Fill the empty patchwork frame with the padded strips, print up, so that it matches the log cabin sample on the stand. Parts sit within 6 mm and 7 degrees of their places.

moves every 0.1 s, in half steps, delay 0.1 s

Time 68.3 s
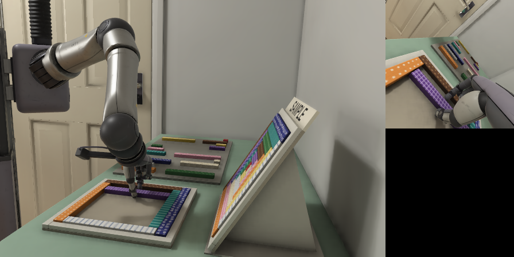C511 R475567418503599512520488597012t513523605i513557606m505537553r492536547e457478443

R502494526m500499506r500500505e487506480
R505496536m500499506r500499505
R505496538504500499500m500500504r500499504
R504498530m500500502r500499503
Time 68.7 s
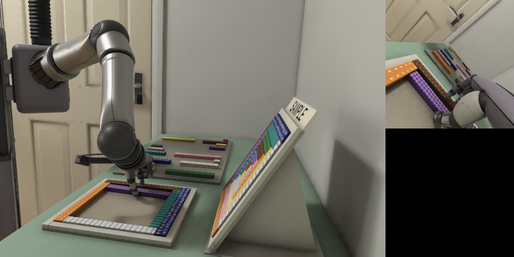C511 R475566422506596526520473594019t513517605i513561606m505536560r492534553e455480438

R503502518m500500502r500500502
R501502510
hold
hold
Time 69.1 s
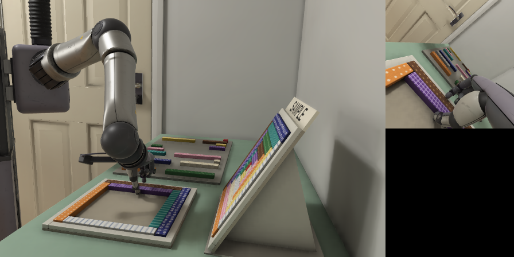C511 R476566425505596527520472594019t513517605i513561606m505536562r492534555e455479440

hold
Rt500501499
Rt500502499
R500500498
R497498490
R496492486
R497482490
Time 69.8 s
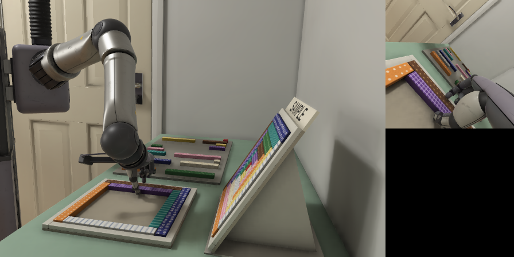C511 R476566424505596527520472594018t513518604i513561606m505536562r492534555e455479440

R503472508498500500500
R515464532496500501500t500500501
R529466563494500501500
R541476589490500501500
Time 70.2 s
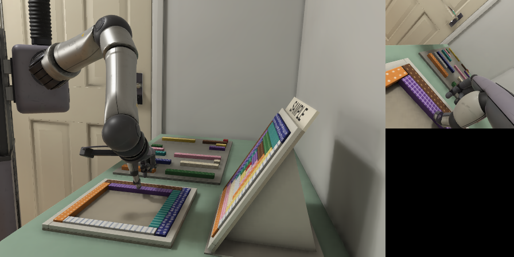C511 R477562426505596526520473594018t513518605i513561606m505536562r492534555e456477442

R550486608488500502500
R553492620488500502500e518456584
R553496622488500502500e514462583
R556496623488500502500e510468583
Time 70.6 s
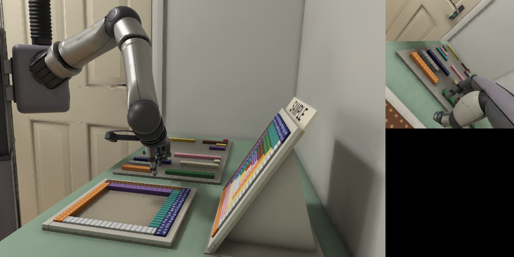C511 R485560442504598520520480596018t513518605i513561606m505536562r492534555e459469454

R555498621486500502500e508474586
R556498623486500504500
R553498622488500504500
R553498622488500502500
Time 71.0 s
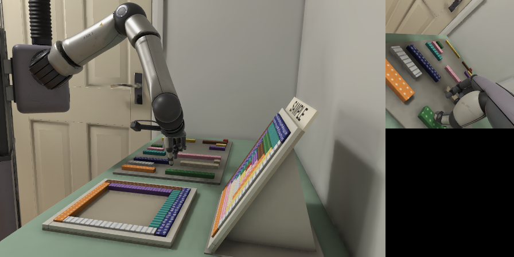C511 R495559462503599513520487597018t513518605i513561606m505536562r492534555e461464469

R553498622488498502500
R556498623488498502500
R553500618488500502500
R550500608490500501500
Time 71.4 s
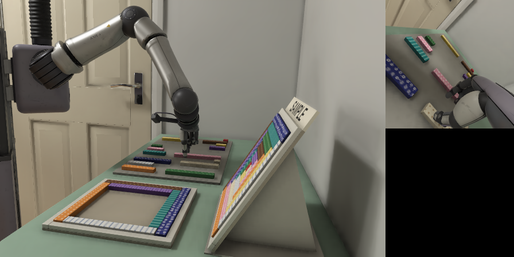C511 R504560481501600506520494598018t513518605i513561606m505536562r492534555e461464483

R539504589490500501500
R528506567
R516506544
hold
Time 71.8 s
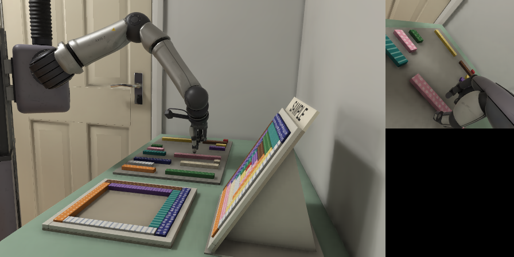C511 R510561495499600501520499598018t513518605i513561606m505536562r492534555e461466494

hold
R499500504
hold
hold
R500512500
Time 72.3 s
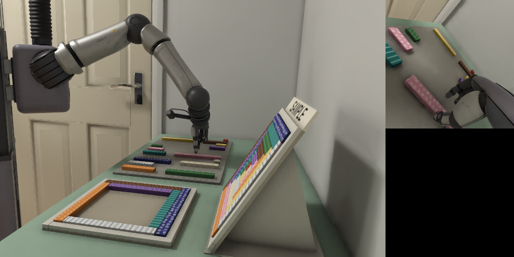C511 R511561497500600501520499598018t513518605i513561606m505536562r492534555e461467496

R502526500498500498500
R502530498
R500526500t500506500i500495500
R498518500500500500500t500507500i500494500
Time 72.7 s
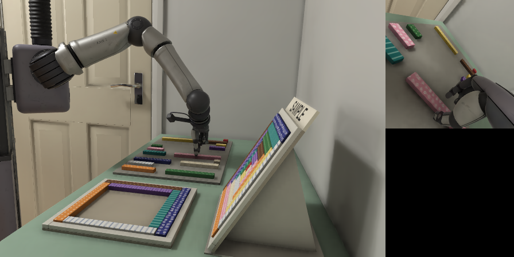C511 R512564497500600500520500598018t513518605i513561606m505536562r492534555e462469495

R498512500i500494500
Rt500506500i500494500
Rt500506500i500494500
Rt500503499i500497499
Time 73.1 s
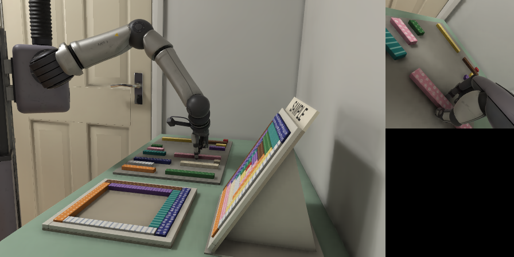C511 R512567497500600500520500598009t513524605i513555606m505536562r492534555e463471495

R498498500t500506498i501494498m500500499
R498484500t501510496i502490496m500500497r500500497
R493468495500502500500
R482458474500514500500m500500497e482458486
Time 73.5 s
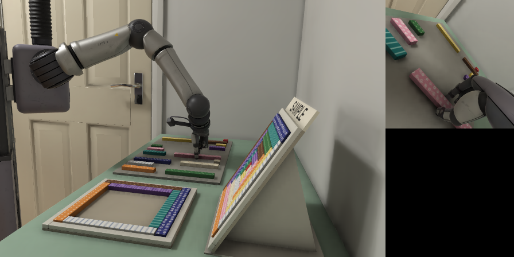C511 R512567497500600500520500598007t513526605i513554605m505536561r492534555e463470495

R466458448500526500500i501491498m500500497r500500498
R455470422502538502500r500500498
R444482407502546502500
R442492401502550502500i501490497m500500497r500500498
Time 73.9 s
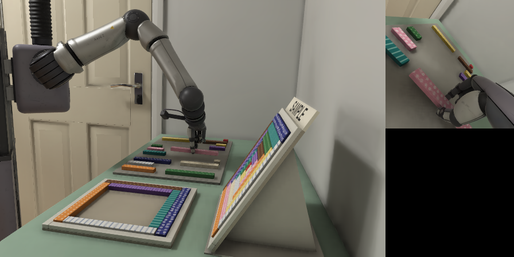C511 R508560490500600500531500595006t513526604i513554605m505536558r492534551e460463492

R439496399502550502500
R439498397503550504500r500500498
R439498396503550504500m500500498r500501498
R439498397503552504500
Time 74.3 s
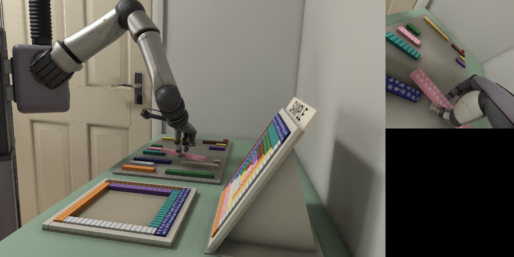C511 R498560473499600502556498583006t513526604i513553605m506537555r492534549e457458484

R439498397502552502500
R439498397502552502500m500501499r500501499
R439498397502552502500
R439500397502550502500
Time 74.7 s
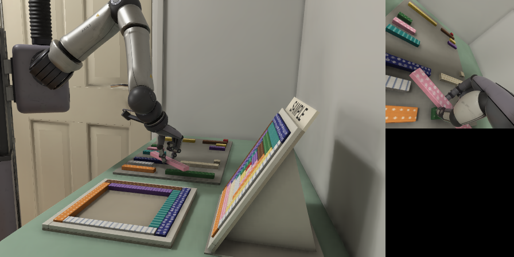C511 R489559456499600504578498562007t513526604i513553605m506537553r492535548e456455475

R439500397502550502500
R439500397503550504500
R439498397503552504500
R439498397503552504500e490508443
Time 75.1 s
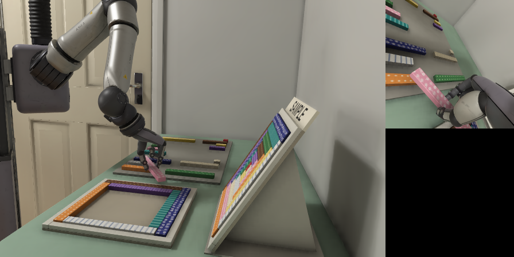C511 R479559439500600507593498538007t513526604i513553605m506538553r492536547e454456466

R441498397500552502500e488510443
R441500397500552502500
R441500397500550502500
R444502405502546502500
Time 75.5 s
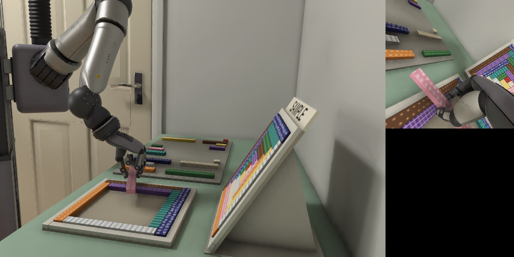C511 R469559422500600508600499509007t513526604i513553605m506538553r492536547e452457457

R450502416502542502500
R461506435500534502500
R472508456500524502500
R482506474
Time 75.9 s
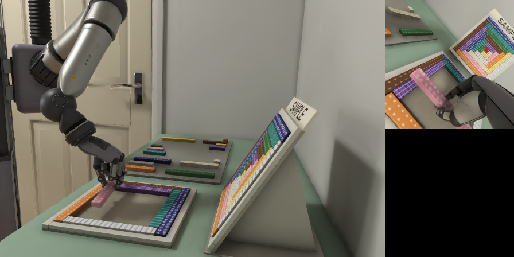C511 R462560409502600509599500487007t513526604i513553605m506538553r492536547e451461449

hold
R497500496
hold
hold
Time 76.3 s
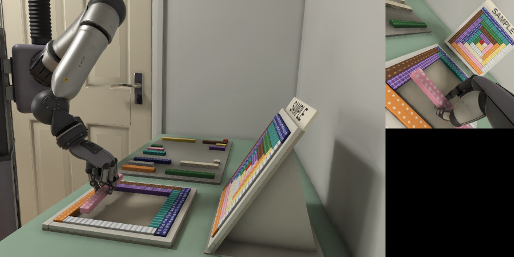C511 R459561404502600509598500479007t513526604i513553605m506538553r492536547e451462447

hold
hold
hold
R501498504
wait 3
R498512500
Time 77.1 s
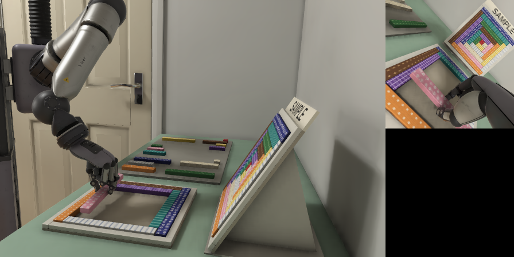C511 R459561404502600509598500479007t513526604i513553605m506538553r492536547e451462447

R498524498
R495526495500498500500
R497520492
R497514494496500499500
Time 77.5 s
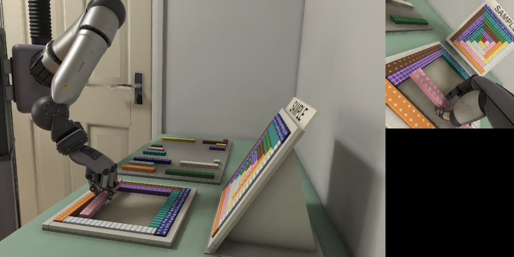C511 R459564403501600509598501479007t513526604i513553605m506538553r492536547e451464445

R498512498490500501500
R498510500486500502500
R500510502484500504500t500507499i501493498
R500506502489500506500t500502500i500497500
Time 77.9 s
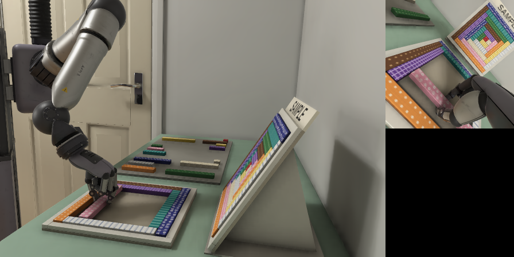C511 R459567403501600504598500480007t513526604i513553605m506538553r492536547e451465444

R500502500495500511500t500499500i500501500
R502496500501500522500t500498500i500502500
R504492499506500531500t500497500i500503500
R502490500507500537500t500496500i500504500
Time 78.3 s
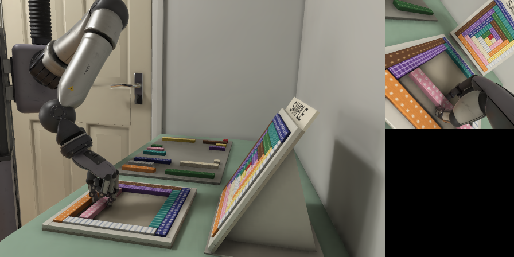C511 R459567403493600502598507480010t514524605i513555606m506538553r492536547e453465447

R496488503505500538500t500494500i500506500m500499504r500499504e517500534
R482492504504500528500m500498506r500498505
R471494508t499497500m500499507r500498505
R465498507m500500505r500499504
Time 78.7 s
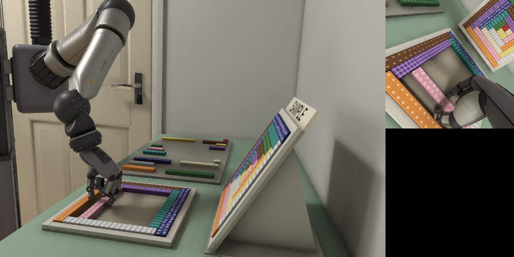C511 R457566403475597506595526480018t513518605i513561606m506536557r492534551e455464452

R469498508m500501504r500500503
R477500505
Ri500499500
R492502503r500500501
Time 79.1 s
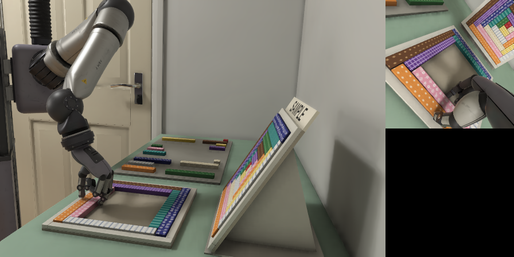C511 R452566404473596506594527480019t513517605i513562606m506537562r492534555e455464452

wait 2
R498500502
Ri500498499
Ri500497499
R502500502
R510498499
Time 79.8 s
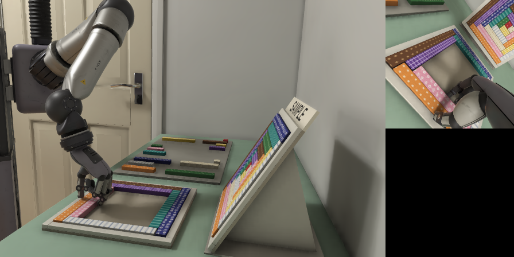C511 R452566404473596506594527480020t513517605i512562605m506537562r492534555e455464452

R514492498
R510480499
R510470515500496500500i500500501
R516464540502488498500
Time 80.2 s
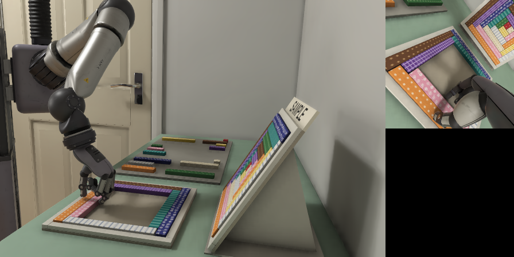C511 R454565404473596506594527480018t513517605i512560605m506537562r492534555e455464453

R526466571502480498500i500501500
R536476600503470495500
R543486621503464494500e492460570
R545494631505462493500e487462568
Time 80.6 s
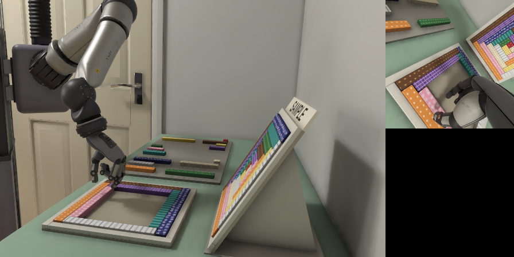C511 R458560415474597504596526492019t513517605i513561605m506537562r492534555e455459461

R543496635505462493500
R543498635505460493500
R541498636505460493500
R540498638505460493500
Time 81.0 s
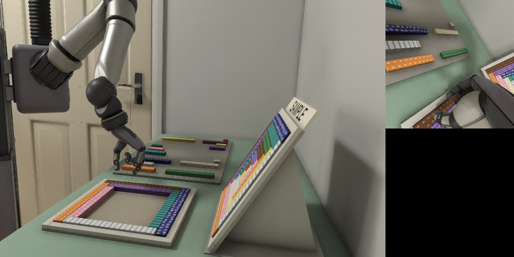C511 R466560437478597500597522514019t513517605i512561605m506537562r492534555e453453473

R540498638505460493500
R538498638505460493500
R536498638505460493500
R536498638505460493500
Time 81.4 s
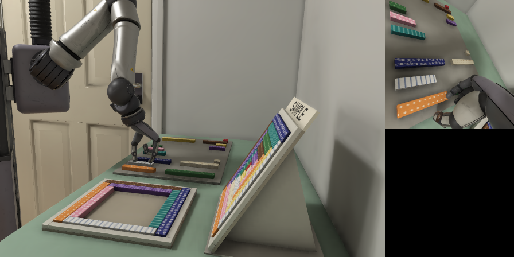C511 R473560459481598498591518536019t513517605i512561605m506537562r492534555e451450485

R534498639505460493500
R531498637505460493500
R532498639507460493500
R530498639507460493500
